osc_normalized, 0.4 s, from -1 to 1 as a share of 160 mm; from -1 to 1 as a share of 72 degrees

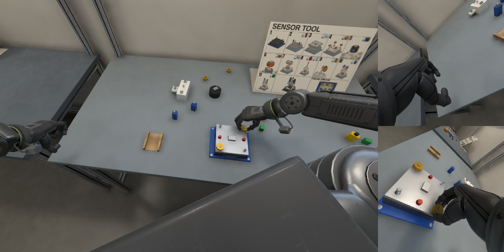R 335 -355 62, 0 0 -100, 68 73 -1, 19, tips 12 24 104, 21 54 105, 5 56 105, -8 34 49, -18 34 44. L 491 257 131, 0 0 -100, -92 40 0, 20, tips 14 -17 90, 14 -62 92, 5 -36 62, -8 -34 55, -18 -32 50. Base. Head -23 57. Camera 116 -26 586, 50 -21 -84, -39 -92 0

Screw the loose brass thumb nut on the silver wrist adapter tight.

[0.002, -0.002, 0.000, -0.001, 0.000, -0.009, 0.90, 0.000, 0.000, 0.000, 0.000, 0.000, 0.000, 0.000, 0.000, 0.000, 0.000, 0.000, 0.000, -0.003, 0.005, -0.008, 0.000, 0.000, 0.000, 0.000, 0.000, 0.000, 0.50, 0.000, 0.000, 0.000, 0.000, 0.000, 0.000, 0.000, 0.000, 0.000, 0.000, 0.000, 0.000, 0.000, 0.000, 0.000, 0.000, 0.000, 0.000, 0.000, 0.000]
